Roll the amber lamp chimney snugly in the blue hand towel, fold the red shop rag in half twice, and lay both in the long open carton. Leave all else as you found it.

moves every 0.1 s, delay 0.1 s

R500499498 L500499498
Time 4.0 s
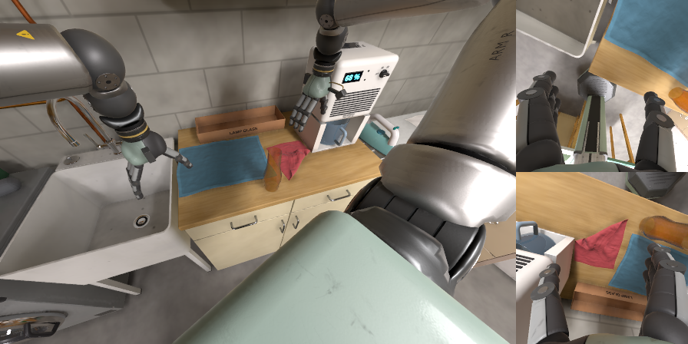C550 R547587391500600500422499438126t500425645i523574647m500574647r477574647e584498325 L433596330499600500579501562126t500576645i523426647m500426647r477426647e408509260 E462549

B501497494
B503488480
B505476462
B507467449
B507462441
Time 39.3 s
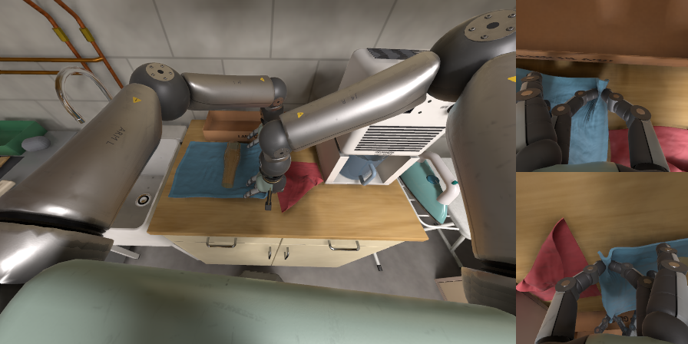C554 R512636329500598520400499506002t500497644i523582644m500517645r477578645e573523313 L516636393501594534600501495002t500507645i523413641m500488646r477412641e457544328 E506554

R515491498t500508496 L514490499t500489495i500505503r500504502
R507495499m500488496 L507495499i500502501r500506503
R501498499i500499500 Lr500507504
Li500501500r500505503
Lr500505502
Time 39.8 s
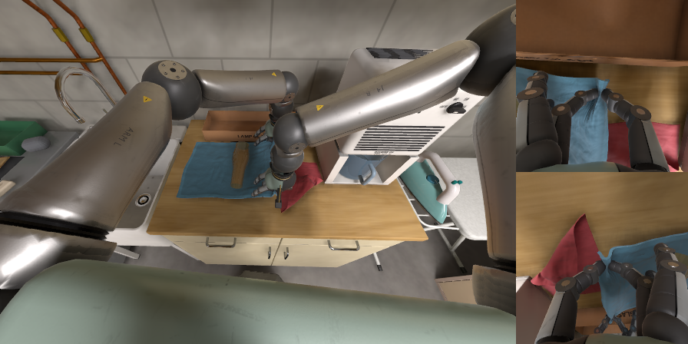C554 R516633329500598519400499506002t500497644i523580644m500517645r477577646e577521311 L520633393501594534600501495002t500507645i523417643m500488646r477418644e461543327 E506554

Ri500498501r500501500 Li500502501r500502501
Ri500497501 Li500503501r500501500
Lr500501500
hold
R498498499r500500499 L498497499i500502501
R495494499 L495494499
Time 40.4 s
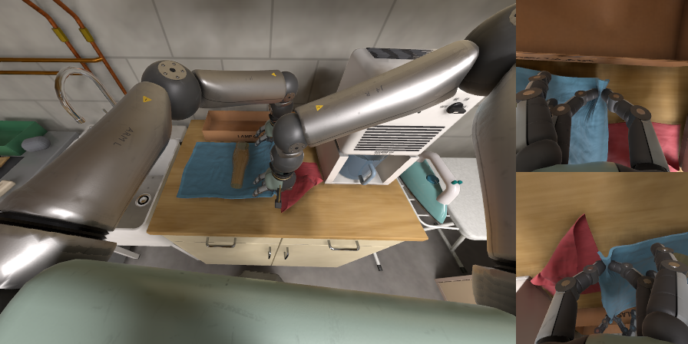C554 R516633329500598519400499506002t500497644i523577645m500517645r477578645e577521311 L519633393501594534600501495002t500507645i523421644m500488646r477422645e461543327 E506554

R490489499 L490489499
R484482499 L483483499
R477478499500500501500 L475477500
R471476500500500503500r500500501 L470475500
R467478501500500504500 L466477501
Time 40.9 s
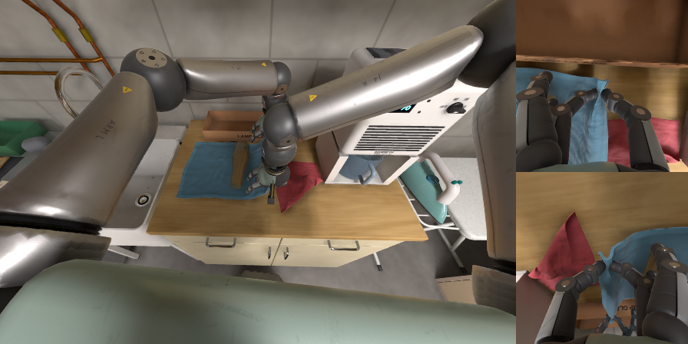C554 R508625329499598519400498506002t500497644i523577645m500517645r477578645e571517310 L511625393501594535600501495002t500507645i523422645m500488646r477422645e449536328 E506554

R464483501500500505500e481494500 L463482501
R462490501501500505500r500499500 L460489501
R461498501501500506500 L460498501
R464508501500500505500 L462507500
R468516501500500504500 L467516500
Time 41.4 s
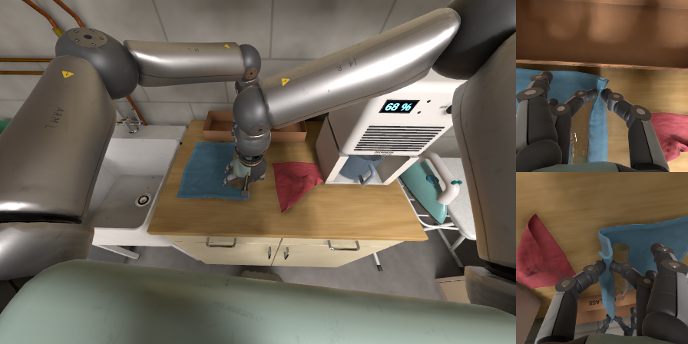C554 R490619330491598520401489506002t500497644i523577645m500517645r477577645e563516311 L493619394501594535600501495002t500507645i523422645m500488646r477422645e434532327 E506554

R474522501501499503500 L473522500
R482526500t500509495m500487495 L480525500
R488525499t500508496m500488496e486518505 L487525500
R493521499e489514503 L493522499
R497516499t500510495m500485494e492510502 L496516499
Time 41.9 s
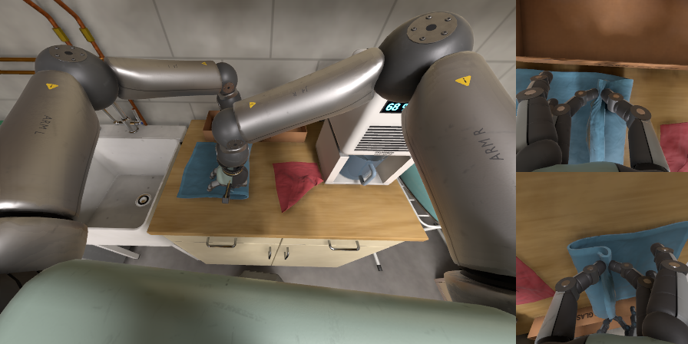C554 R477631331487597520401486505002t500497644i523577645m500517645r477578645e552526314 L479631395501594534600501494002t500507645i523422645m500488646r477422645e424538327 E506554

R499511498500500501500t500512494m500482493 L498510499t500488495m500517493
R500506497t500514492m500479491 L500506499t500487494m500520491
Rt500516491m500476489 Lt500485493m500523489
Rt500517490m500473487 Lt500483491m500526487
Rt500518489m500472486 Lt500481490m500529485
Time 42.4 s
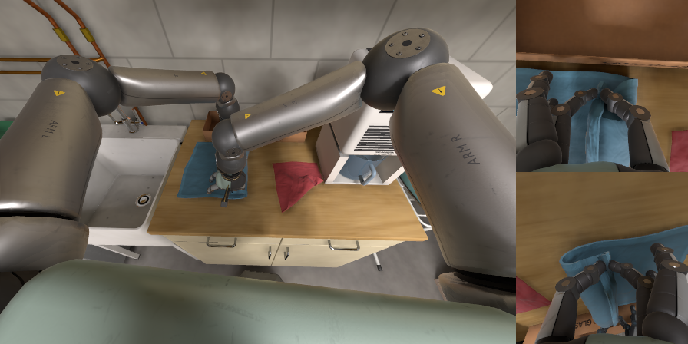C554 R475637332486597521401484505001t500497644i523577645m500517645r477578645e550529315 L478636395501594534600501495001t500506644i523422645m500487646r477422645e423541327 E506554

Lt500480489m500532483
hold
Rt500515491i500502499m500474488r500502499 Lt500483490i500499499m500529484r500498499
R502500497t500501497i500511494m500486495r500511495 Lt500496496i500490494m500515493r500490495
Rt500483501i500518490m500502500r500521488 Lt500514500i500486492m500495499r500482490
Rt500476501i500519488m500510501 Lt500521501i500481488m500487501r500482489
Rt500475501i500516489m500512502r500515489 Lt500523501i500483488m500484501r500487491
Rt500484501i500510492r500506495 Lt500516500i500488491m500488501r500490492
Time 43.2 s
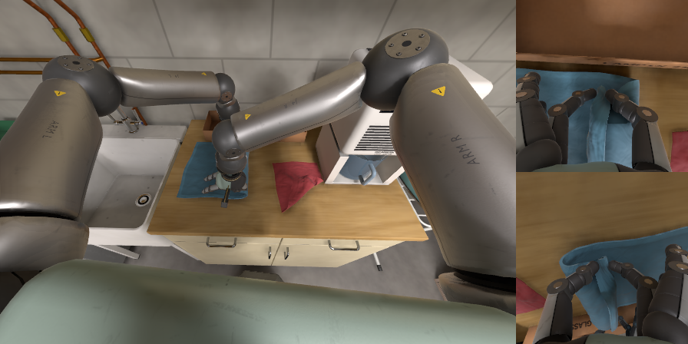C554 R475637331486597520401485505026t500479645i523597634m500523646r477598634e550529315 L478636395501594534600501495026t500522645i523404634m500478646r477404634e423541327 E506554

Rt500493500m500504501r500504496 Lt500507500i500494495m500495500
Rr500503497 Lt500501500i500497498
Ri500503498r500503497 Lm500501500
L501498499
R501498499i500503497m500499500
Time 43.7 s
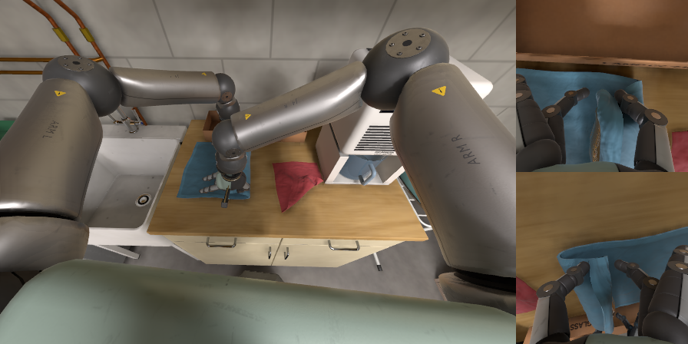C554 R476637331486597520401485505037t500472645i523601631m500527647r477599632e550529315 L478636395501594535600501495037t500528645i523397629m500474647r477397629e423541327 E506554

R501497499i500501499 L501497499
R501492499 L501491498
R501481499r500504496 L501481498
R501470499 L501471499
R501464498 L501463499e503479497
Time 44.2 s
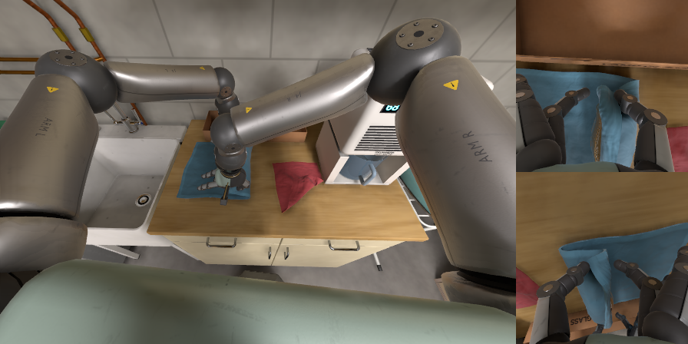C554 R476631331486597520401485505036t500472645i523603629m500526647r477600632e551527314 L478631395501594535600501495036t500528645i523397629m500474647r477397629e422539326 E506554

R501464498 L501463499
R500471498 L501471499
R501482499 L501481499
R500492500
hold
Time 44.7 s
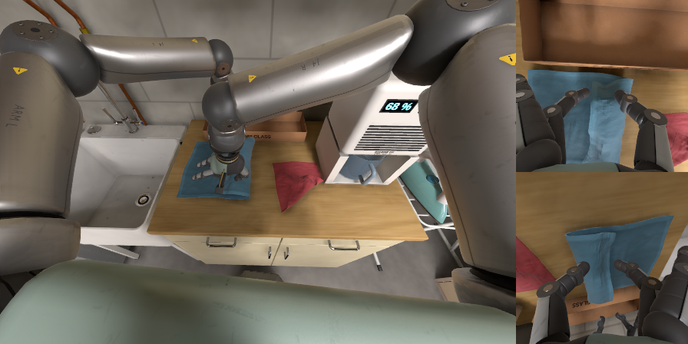C554 R476617331486597520401485505036t500472645i523603629m500526647r477600632e554518312 L478616395501594535600501495036t500528645i523397629m500474647r477397629e422530325 E506554

hold
hold
hold
hold
R502499498 L501498499
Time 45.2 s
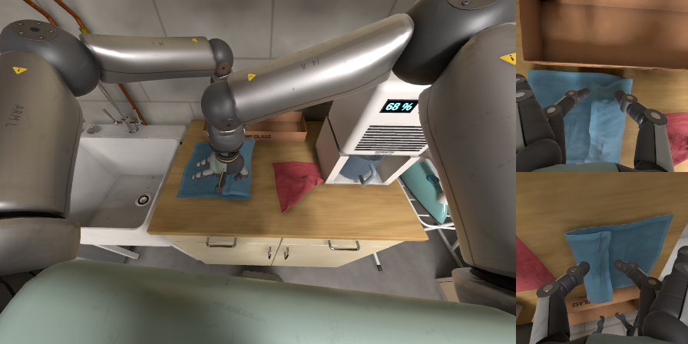C554 R475617331486597520401485505036t500472645i523603629m500526647r477600632e554518311 L478616395501594535600501495036t500528645i523397629m500474647r477397629e422530324 E506554

hold
hold
hold
hold
hold
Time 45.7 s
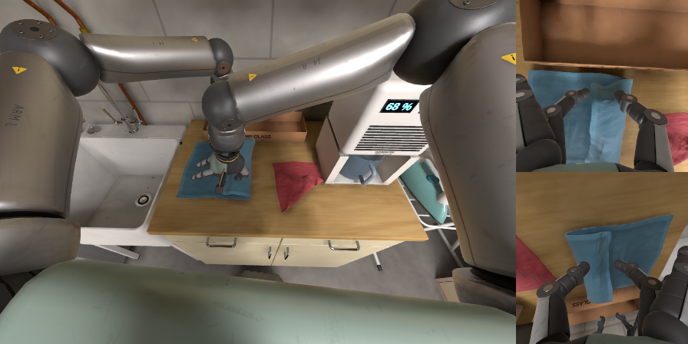C554 R476616331486597520401485505036t500472645i523603629m500526647r477600632e554518311 L478616395501594535600501495036t500528645i523397629m500474647r477397629e422529324 E506554

hold
Lt500497501i500503503m500501501r500503503
Lt500482502i500516512m500504504r500518514
Lt500462500i500555527m500510507r500555527
Lt500445490i500575525m500515507r500574525
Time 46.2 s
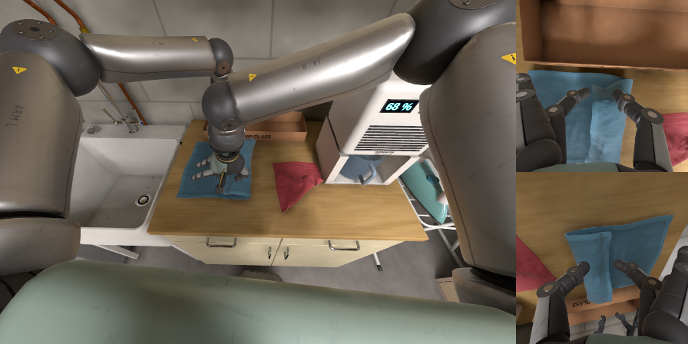C554 R476616331486597520401485505036t500472645i523603629m500526647r477600632e554518311 L478616395501594535600501495028t500521647i523405636m500475649r477406636e422529324 E506554

Lt500446483i500572515m500514505r500567515
Lr500540503
Lm500512499r500519499
Lt500480485i500510499m500516499r500509499
Lt500482486i500509499
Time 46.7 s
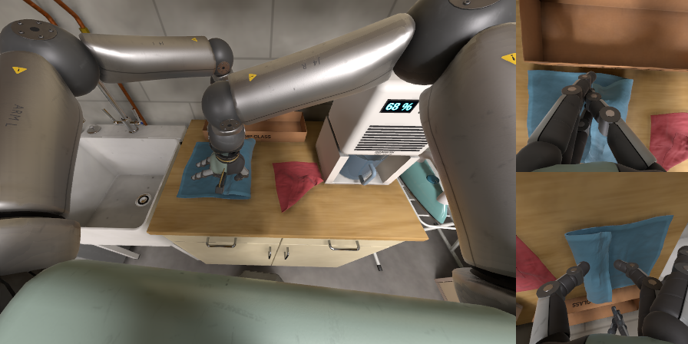C554 R476616331486597520401485505036t500472645i523603629m500526647r477600632e554518311 L478616395501594535600501495000t500480643i523484656m500469658r477487657e422529324 E506554

R504500499t500498500m500502500e502499500 L501498497499500499500t500484487m500516499
R509500498e507498500 L500496495498500495500t500484486m500518499
R518501497501498500500e516498500 L498492493497500490500t500483485
R529502497502497500500e527498499 L495488489495501483500r500499500
R540503496503496500500 L496485485494502477500t500482484m500515499
